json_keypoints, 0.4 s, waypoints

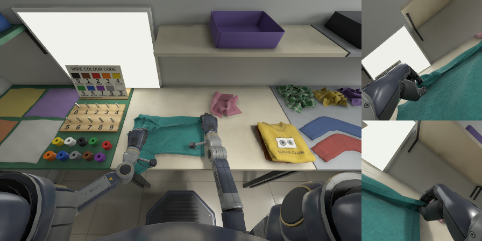R 535 -122 789, 70 8 -71, 71 0 70, 0, tips 17 47 121, 21 59 126, 4 55 124, -13 53 122, -28 55 109. L 449 183 793, 66 -9 -75, -75 0 -66, 0, tips 15 -40 124, 16 -54 125, 6 -45 64, -10 -42 57, -22 -41 52. Base. Head 0 55. Camera 104 1 1401, 57 0 -82, 0 -100 0
{"right": {"points": [450.9, -132.2, 874.1, 527.6, -122.2, 781.8, 541.9, -122.3, 795.8], "thumb": [16.7, 47.0, 120.8], "index": [21.1, 59.2, 125.8], "middle": [3.7, 55.2, 123.9], "ring": [-12.7, 53.3, 122.0], "little": [-27.9, 54.7, 109.4]}, "left": {"points": [370.0, 193.4, 882.3, 441.5, 183.0, 786.0, 456.5, 183.0, 799.3], "thumb": [14.5, -40.0, 123.6], "index": [16.4, -53.7, 125.1], "middle": [6.4, -44.9, 63.8], "ring": [-10.4, -42.2, 56.8], "little": [-22.0, -41.5, 51.6]}, "base": [0.0, 0.0, 0.000], "head": [0.002, 0.958]}

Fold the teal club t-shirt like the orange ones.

{"right": {"points": [454.2, -132.1, 879.8, 519.2, -122.2, 777.4, 548.8, -122.2, 803.9], "thumb": [14.9, 28.4, 124.6], "index": [21.3, 62.1, 125.0], "middle": [3.7, 62.2, 125.3], "ring": [-12.7, 63.1, 122.0], "little": [-27.8, 65.1, 109.3]}, "left": {"points": [372.6, 193.0, 887.4, 437.7, 182.5, 786.2, 459.3, 182.5, 804.0], "thumb": [14.7, -30.4, 124.2], "index": [15.0, -63.4, 125.7], "middle": [6.4, -43.6, 73.0], "ring": [-10.3, -40.7, 66.0], "little": [-21.0, -39.5, 58.2]}, "base": [-0.1, 0.0, 0.000]}
